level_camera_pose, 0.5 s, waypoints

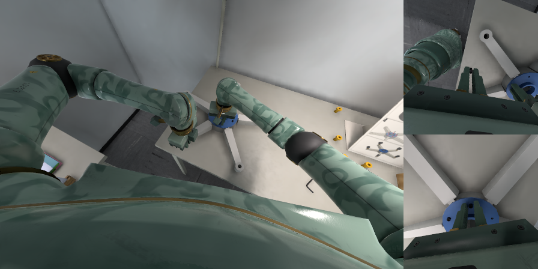R 88 552 354, -1 100 0, -99 -1 17, 16. L -58 476 210, 0 100 0, 41 0 91, 8. Base. Camera 617, 0 89 46, 100 0 0
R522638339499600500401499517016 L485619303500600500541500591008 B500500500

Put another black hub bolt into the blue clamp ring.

R522638339499600500422499438016 L485619303500600500541500591000
